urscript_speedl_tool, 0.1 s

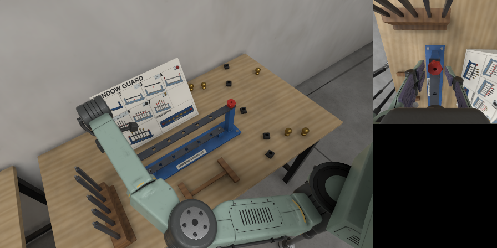R -275 655 364, 0 100 0, -53 0 85, 47. Base. Camera 874, -8 80 60, 100 9 0

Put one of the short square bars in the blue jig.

speedl(in_tool([0.132, -0.070, -0.168, 0.03, 0.60, 0.00]), a=5)
rq_move(186)
set_base([0.000, 0.000, 0.00])
